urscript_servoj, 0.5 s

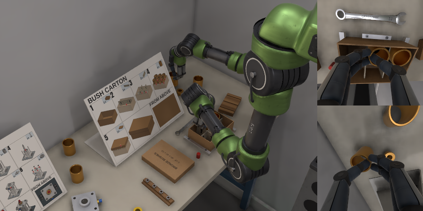R joints -9 27 61 -18 -49 -153, 706 -154 74, 5 -1 -100, -98 19 -5, 0, tips 0 -8 144, 12 5 146, -12 6 146. L joints -21 -4 102 42 -79 111, 416 -1 67, 1 -10 -100, 1 -100 10, 0, tips 0 7 145, 12 -6 146, -12 -6 145. Torso joints 752. Base. Camera -241 997 1249, 50 -54 -68, -73 -69 2
servoj([-0.1516, 0.4800, 1.0726, -0.3114, -0.8536, -2.6743]) # right
rq_move(255) # right
set_thumb([0.000, -0.008, 0.144]) # right
set_index([0.012, 0.005, 0.146]) # right
set_middle([-0.012, 0.006, 0.146]) # right
servoj([-0.3738, -0.0759, 1.7732, 0.7344, -1.3809, 1.9286]) # left
rq_move(255) # left
set_thumb([0.000, 0.007, 0.145]) # left
set_index([0.012, -0.006, 0.146]) # left
set_middle([-0.012, -0.006, 0.145]) # left
set_torso([0.752])
set_base([0.000, 0.000, 0.0000])

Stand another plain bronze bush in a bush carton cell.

servoj([-0.2461, 0.2487, 1.6041, -0.2866, -1.1576, -2.7326]) # right
set_thumb([0.000, 0.012, 0.133]) # right
set_index([0.012, -0.011, 0.138]) # right
set_middle([-0.012, -0.010, 0.138]) # right
servoj([-0.2955, -0.1203, 1.9065, 0.7238, -1.4399, 1.9958]) # left
rq_move(232) # left
set_thumb([0.000, 0.017, 0.145]) # left
set_index([0.012, -0.016, 0.146]) # left
set_middle([-0.012, -0.016, 0.146]) # left
set_base([0.000, 0.000, -0.0001])
